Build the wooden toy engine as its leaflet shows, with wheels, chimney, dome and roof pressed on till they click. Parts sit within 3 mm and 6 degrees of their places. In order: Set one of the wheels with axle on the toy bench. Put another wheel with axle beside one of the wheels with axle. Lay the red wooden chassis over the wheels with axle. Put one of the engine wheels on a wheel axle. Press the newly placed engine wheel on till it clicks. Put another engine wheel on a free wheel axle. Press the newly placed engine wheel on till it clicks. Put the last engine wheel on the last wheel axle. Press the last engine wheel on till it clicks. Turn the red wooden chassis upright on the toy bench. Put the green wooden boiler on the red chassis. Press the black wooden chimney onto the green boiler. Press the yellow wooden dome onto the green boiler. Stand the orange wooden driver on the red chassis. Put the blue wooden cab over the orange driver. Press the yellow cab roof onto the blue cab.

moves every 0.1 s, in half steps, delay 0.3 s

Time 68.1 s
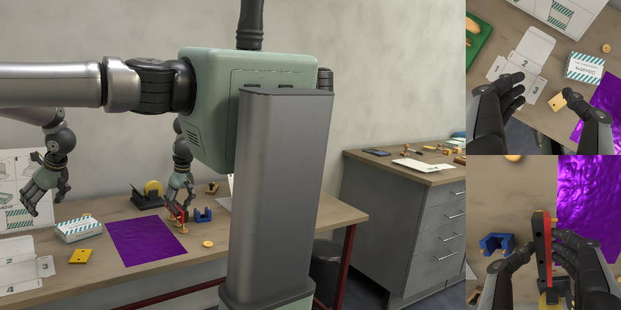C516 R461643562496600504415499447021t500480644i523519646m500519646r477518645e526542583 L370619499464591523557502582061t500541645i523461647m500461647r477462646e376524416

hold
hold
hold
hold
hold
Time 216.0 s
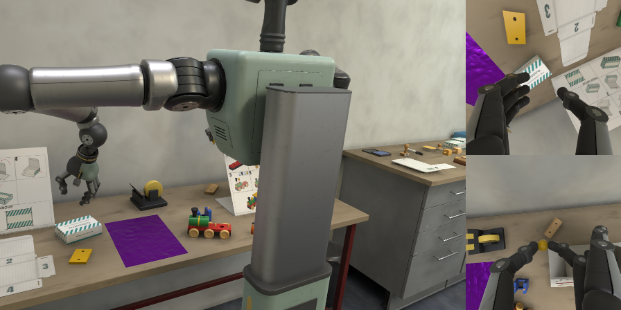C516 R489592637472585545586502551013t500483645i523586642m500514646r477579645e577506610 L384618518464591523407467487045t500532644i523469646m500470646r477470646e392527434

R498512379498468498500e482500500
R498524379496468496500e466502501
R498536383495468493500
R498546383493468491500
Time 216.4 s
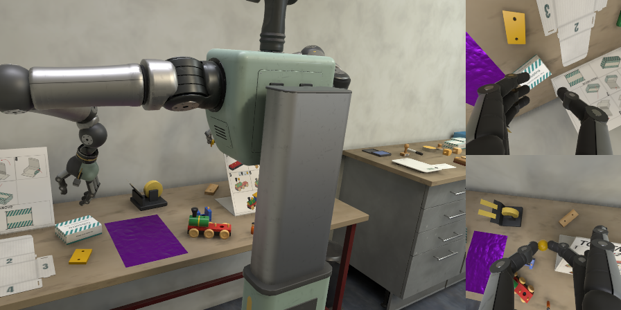C516 R487590610461584539571501570013t500483645i523586642m500514646r477579645e579502609 L384619518464591523407467487045t500532644i523469646m500470646r477470646e392527434

R497556389491468489500
R496566395491468489500
R500576403493470491500
R501582414497472494500
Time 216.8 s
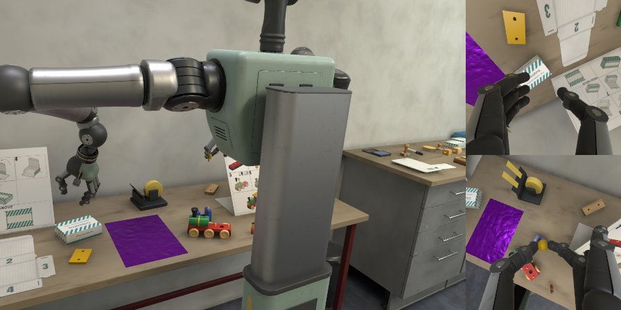C516 R486599584458587526552500585013t500483645i523586642m500514646r477579645e569504610 L384618518464591523407467487045t500532644i523469646m500470646r477470646e392527434

R501584428498474496500e452570495
R502582442500480500500e468570495
R502576458500486500500
R503562472
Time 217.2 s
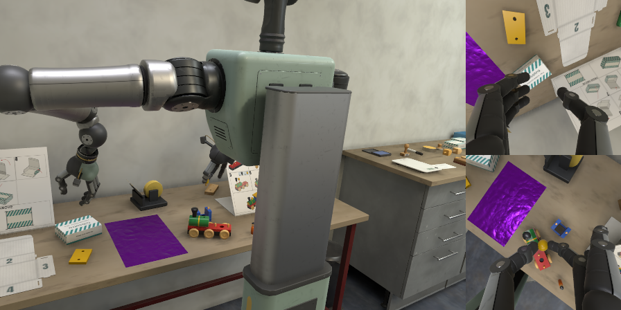C516 R486616564460591513532501595013t500483645i523586642m500514646r477579645e555517609 L384619518464591523407467487045t500532644i523469646m500470646r477470646e392527434

R504550484500498502500
R503538492
R502524496
R502512496
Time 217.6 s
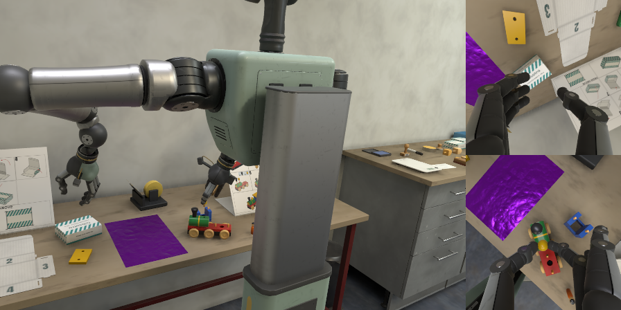C516 R485632555460591509524501597013t500483645i523586642m500514646r477579645e549531607 L384619518464591523407467487045t500532644i523469646m500470646r477470646e392527434

R502506498
hold
hold
hold
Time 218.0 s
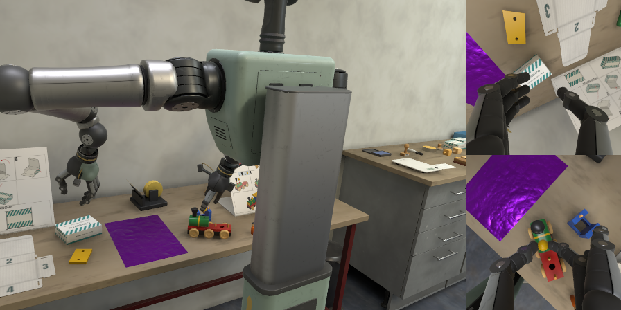C516 R485637555459591509524501597013t500483645i523586642m500514646r477579645e550537607 L384619518464591523407467487045t500532644i523469646m500470646r477470646e392527434

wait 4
R504500500
R504502500
R504502500
R504502500
R504502500
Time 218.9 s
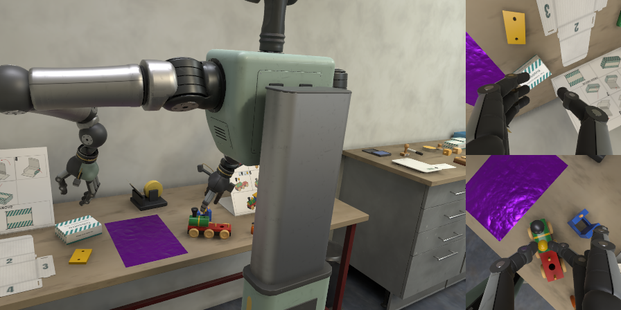C516 R485638555459591509524501597013t500483645i523586642m500514646r477579645e550537607 L384619518464591523407467487045t500532644i523469646m500470646r477470646e392527434

hold
hold
hold
hold
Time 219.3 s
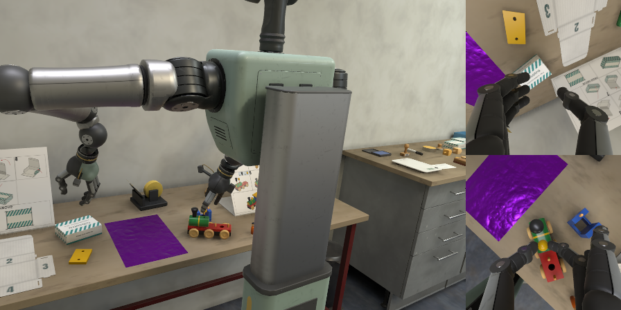C516 R486638555459591509524501597013t500483645i523587642m500514646r477579645e551537607 L384619518464591523407467487045t500532644i523469646m500470646r477470646e392527434

hold
R502500498
R502502498
R502504498
R502504498
R502504498
R502504500
R502504500
